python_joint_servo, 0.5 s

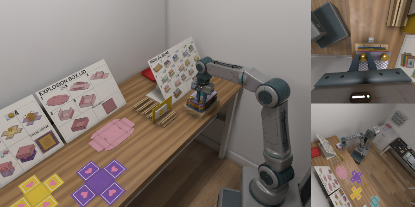R joints 46 14 8 87 -2 78 72, 433 -302 103, 0 0 -100, 94 -33 0, 23. Torso joints 229. Base. Camera 363 725 924, 24 -74 -63, -96 -27 -5
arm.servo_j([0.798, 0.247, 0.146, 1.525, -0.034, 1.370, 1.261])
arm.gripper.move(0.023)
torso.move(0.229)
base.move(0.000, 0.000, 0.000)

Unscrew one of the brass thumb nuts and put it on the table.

arm.servo_j([0.897, 0.255, 0.272, 1.522, -0.065, 1.374, 0.065])
arm.gripper.move(0.018)
